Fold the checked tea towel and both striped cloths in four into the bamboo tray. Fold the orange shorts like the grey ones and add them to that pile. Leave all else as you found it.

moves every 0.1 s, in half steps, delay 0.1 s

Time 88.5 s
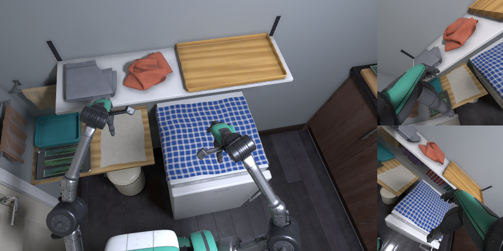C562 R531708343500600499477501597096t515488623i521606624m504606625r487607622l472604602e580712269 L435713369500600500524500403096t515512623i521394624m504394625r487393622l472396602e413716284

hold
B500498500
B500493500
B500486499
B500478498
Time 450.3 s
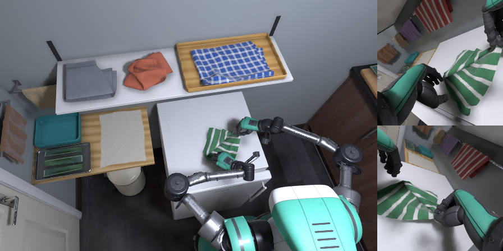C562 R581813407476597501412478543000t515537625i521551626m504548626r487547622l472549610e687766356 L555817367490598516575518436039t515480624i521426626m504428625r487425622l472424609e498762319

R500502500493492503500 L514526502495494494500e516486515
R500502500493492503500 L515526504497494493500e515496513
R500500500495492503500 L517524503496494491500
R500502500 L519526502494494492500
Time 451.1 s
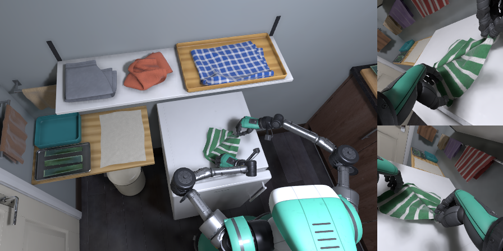C562 R581814407473596493410478537000t515537625i521551626m504548626r487547622l472549610e686770356 L562828369499600508582505443044t515483624i521424625m504424625r487423622l473421609e505764325

L504516500
R500502500 L502512499499498498500
L502508499
L500504500500500500500
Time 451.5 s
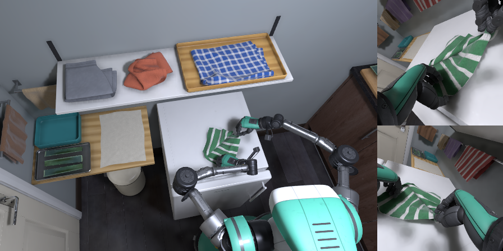C562 R581815408473596493410478537000t515537625i521551626m504548626r487547622l472549610e686770356 L564832369502600506584502446044t515483624i521424625m504424625r487423622l473421609e506767326

L500502500
hold
hold
L500502500
L500504500
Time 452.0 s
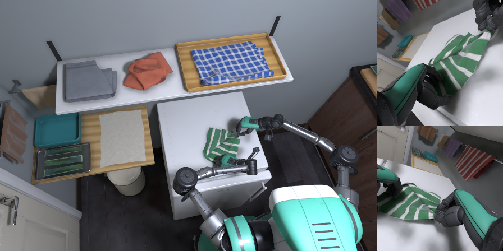C562 R581815408473596493410478537000t515537625i521551626m504548626r487547622l472549610e686770356 L564833369501600506584502446044t515483624i521424625m504424625r487423622l473421609e507767326

L500506500
L500506500
L500508500
L500508500
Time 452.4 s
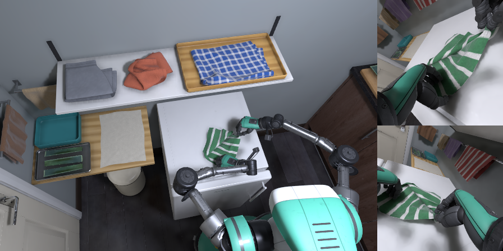C562 R581815408473596493410478537000t515537625i521551626m504548626r487547622l472549610e686770356 L564834369501600506584502446044t515483624i521424625m504424625r487423622l473421609e507767326

L500508500
hold
hold
hold
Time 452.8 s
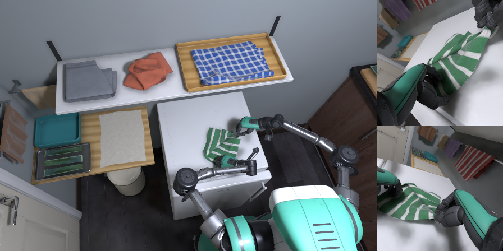C562 R581814407473596493410478537000t515537625i521551626m504548626r487547622l472549610e686770356 L564834369501600506584502446043t514482624i521424625m504424625r487423622l473421609e507768326

Lt501495500i500505500m500505500r500505500l500506500
hold
L499506498r500505500l500506500
Lt501495500i500505500m500504500r500506500l500505500
Lt500495500m500504500l500505500
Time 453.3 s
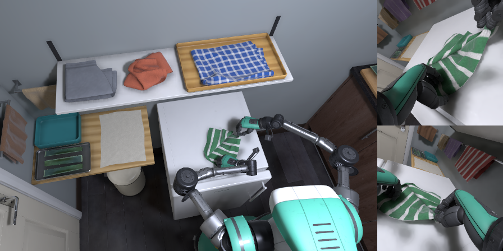C562 R581814407473596493410478537000t515537625i521551626m504548626r487547622l472549610e686770356 L564834369502600506584502446037t515481624i521429625m504429625r487428622l473427609e507768326

Li500505500m500504500r500506500l500505500
Lt500494500i500505500m500504500r500506500l500505500
Li500505500m500504501r500506500l500504500
Lt500494500i500505500m500504501r500506500l500505500
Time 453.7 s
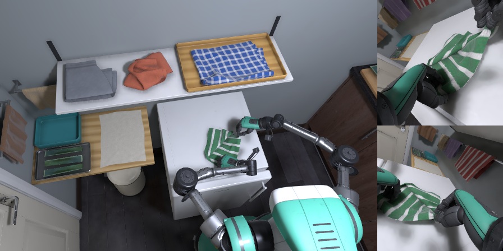C562 R581814407473596493410478537000t515537625i521551626m504548626r487547622l472549610e686770356 L565834369502600506584501446030t515479625i521434625m504433625r487435622l472433609e507768326

Lt500493500i500505500m500504500r500506500l500504500
Lt500493500i500505500m500505500r500506500l500504500
Lt500492499i500505500m500505500r500506500l500504500
Lt500491499i500505500m500505500r500506500l500504500
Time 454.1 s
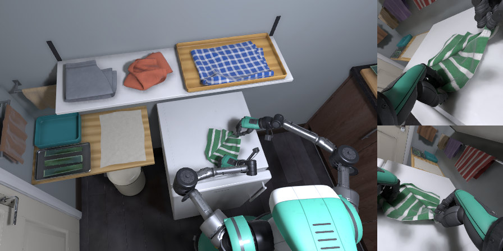C562 R581814407473596493410478537000t515537625i521551626m504548626r487547622l472549610e686770356 L564834369502600506584501446021t515476625i521440625m504438625r487443622l472439609e507768326

Lt500491499i500505500m500505500r500506500l500504500
Li500505500m500504500r500506500l500504500
Lt500494500i500506500m500504501r500505499l500504500
Lt500494500i500506499m500504500l500505500
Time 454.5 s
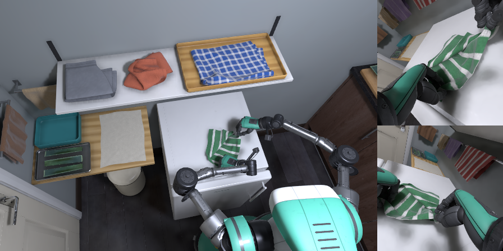C562 R581814407473596493410478537000t515537625i521551626m504548626r487547622l472549610e686770356 L564834369502600506584502446007t515468625i521446626m504445625r487450622l472444609e507768326

Lt500494500i500506499m500504501l500505500
Lt500493499m500505500l501505500
Lt500491499m500505500
Lt500492498m500501500
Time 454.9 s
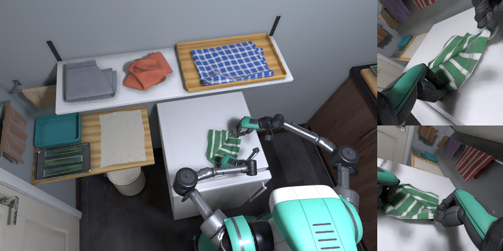C562 R581814407473596493410478537000t515537625i521551626m504548626r487547622l472549610e686770356 L564834369502600506584502446000t515466625i522451625m504450625r487453621l472450609e507768326

Lt501486496i499506498m500502499
Lt501483495i499508497m501503498
Lt501483495
L499506498
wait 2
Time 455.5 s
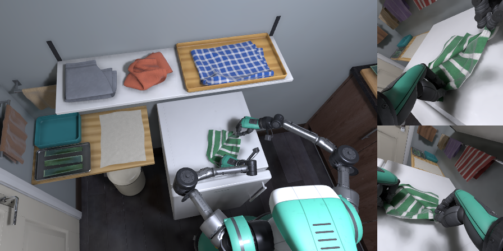C562 R581814407473596493410478537000t515537625i521551626m504548626r487547622l472549610e686770356 L564834369502600506584502446000t515465626i522451625m505450625r487453621l473451609e507768326

L500508500
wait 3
L499506498
hold
Li498508497
hold
L500508500
hold
hold
L497506499
hold
hold
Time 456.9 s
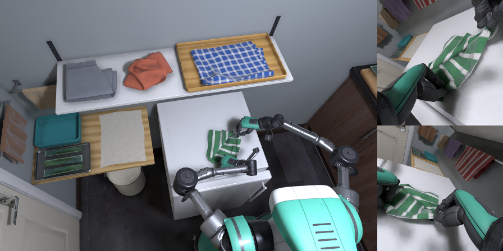C562 R581814407473596493410478537000t515537625i521551626m504548626r487547622l472549610e686770356 L564834369502600506584502446000t515465626i522451625m505450625r487453621l473451609e507768326

L500508500
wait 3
R500498500 L497504499
R500494500 L497500499501502502500
R500490500 L497494499
R500488500 L497488499503502501500
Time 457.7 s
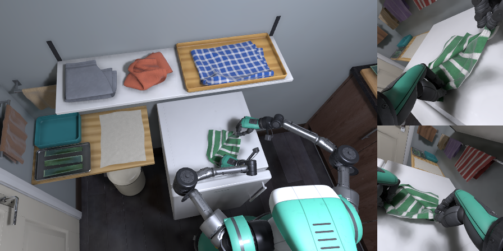C562 R581814407473596493410478537000t515537625i521551626m504548626r487547622l472549610e686770356 L564834369501600506584502445000t515465626i522451625m505450625r487453621l473451609e507768326

R500486500 L496480497504504500500
R500484500 L496474497505506502500
R500482500 L495470498504506503500
R499482498 L495470498504504503500
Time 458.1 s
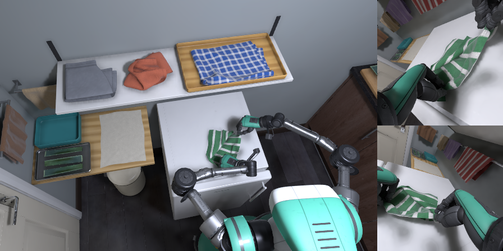C562 R581811408473596493410478537000t515537625i521551626m504548626r487547622l472549610e686769356 L564830369501600509582504443000t515465626i522451625m505451625r487453621l473451609e505766325

R500482500502502499500 L495468498504504503500
R502484499504504498500e504480500 L495466498503504505500e495478498
R502484499504504498500 L494464496503504507500e500464500
R501484497503504496500 L494466496503504507500e503454501
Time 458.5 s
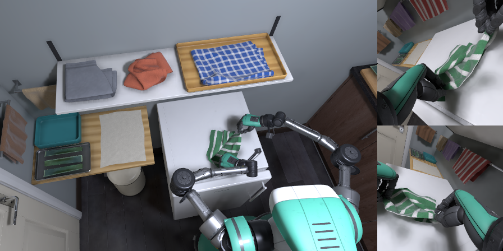C562 R581808408474596495410478538000t515537625i521551626m504548626r487547622l472549610e686766356 L562823369499599511580508441000t515465626i522451625m505451625r487453621l473451609e504763324

R502484499503504496500 L492462497503504505500e500448496
R502486499504504498500 L492462497503504505500e502448495
R502484499505504497500 L490458498503504507500e503446492
R504486498505504496500 L492458497503502507500e502446490
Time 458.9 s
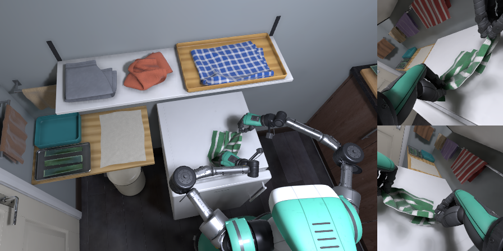C562 R582804407475597498411478541000t515537625i521551626m504548626r487547622l472549610e687763356 L560815368494599514578514438000t515465626i522451625m505451625r487453621l473451609e504750323

R504482500504504498500 L490454498503502505500e500452487
R504486498504504498500 L489456496503504505500e498458483
R504490498504504498500 L489462496503504505500e498460483
R503488501504502498500 L491464500503502505500e499462485
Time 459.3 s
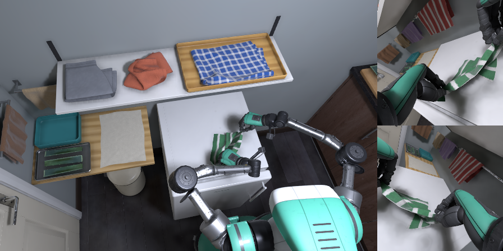C562 R583802407477597501412479542000t515537625i521551626m504548626r487547622l472549610e688760355 L558807368491598516576518437000t515465626i522451625m505451625r487453621l473451609e504742321

R503496501501502497500 L495476498
R502492499 L497480499501502502500
L497490499
L497496499
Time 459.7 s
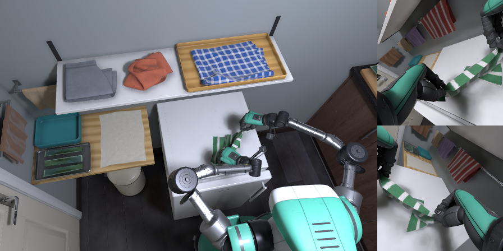C562 R583800408478598503412479544000t515537625i521551626m504548626r487547622l472549610e689759355 L557801368488598518574520436000t515465626i522451625m505451625r487453621l473451609e503737318

hold
hold
R500494500503500501500 L502492499501500502500e506488499
R502484499504500503500 L502484499502500504500e510478497
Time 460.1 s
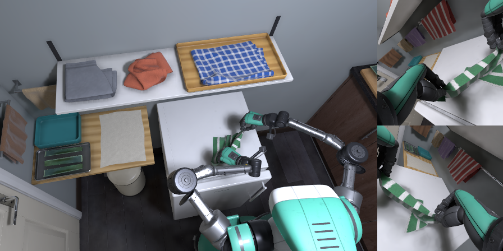C562 R583800408478598503412479544000t515537625i521551626m504548626r487547622l472549610e689759355 L557801368488598518574520436000t515465626i522451625m505451625r487453621l473451609e503737318

R504474498504502505500 L503474496504500505500e514464493
R505468496505502506500 L505468496505500506500e517454489
R506460495506502508500 L505458496506500508500e523450487
R506452495507500510500 L505452496504502509500e519456484
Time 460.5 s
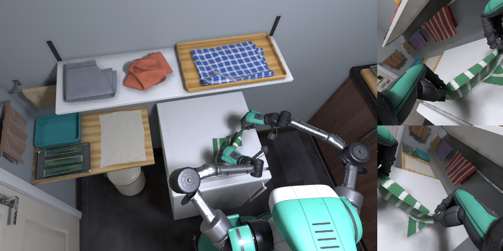C562 R584795407476597506413475544000t515537625i521551626m504548626r487547622l472549610e691758354 L557796367485597521573525437000t515465626i522451625m505451625r487453621l473451609e506730317

R506448495507500510500 L505448496505502511500e515456481
R505448496506502508500 L503448496507500510500e520450477
R505450496505502506500 L503448496506500508500e524448471
R505448496505500506500 L505448496503500507500e523450469
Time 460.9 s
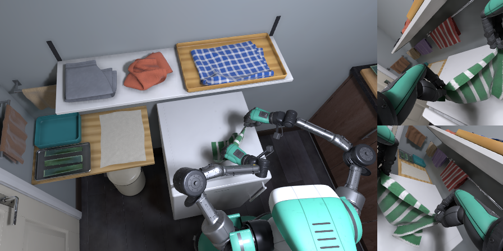C562 R585785407469595511416468543000t515537625i521551626m504548626r487547622l472549610e694756352 L558785367479595525571532437000t515465626i522451625m505451625r487453621l473451609e510720313

R505450496503500507500 L505448496503502507500e514464473
R505448496503500505500 L503446496504502505500e507476477
R505450496502500504500 L503448496504500503500e501484479
R505448496502500504500 L503448496502500504500e502486481
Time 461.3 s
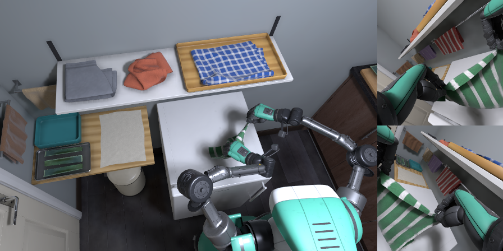C562 R585774406465593514417463542000t515537625i521551626m504548626r487547622l472549610e696753351 L558774366475593528569537438000t515465626i522451625m505451625r487453621l473451609e513712307

R504450498502502504500 L503448496502500504500e503486483
R505448497504502503500 L503448496502500504500e502484481
R505450496 L503448496502500504500
R505448496501500502500 L503448496502500504500
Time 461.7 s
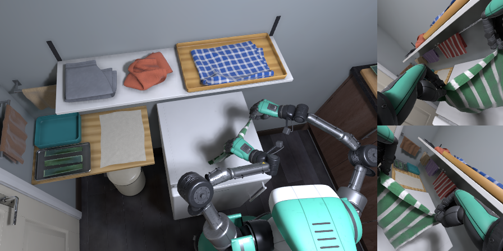C562 R586763405463592516419460542000t515537625i521551626m504548626r487547622l472549610e696750350 L559763366473592529568540438000t515465626i522451625m505451625r487453621l473451609e513709303

R503448496501500502500 L503448496
R503450496501500502500 L503448496
R503456496501500502500 L503454496501500502500
R501462497 L504462498
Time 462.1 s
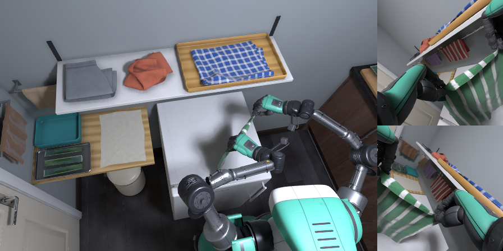C562 R587753405462591516419459542000t515537625i521551626m504548626r487547622l472549610e695747350 L559753365471591530567541438000t515465626i522451625m505451625r487453621l473451609e513707300

R501472497 L504472498
R501480497 L502480499
R500490500
R500496500
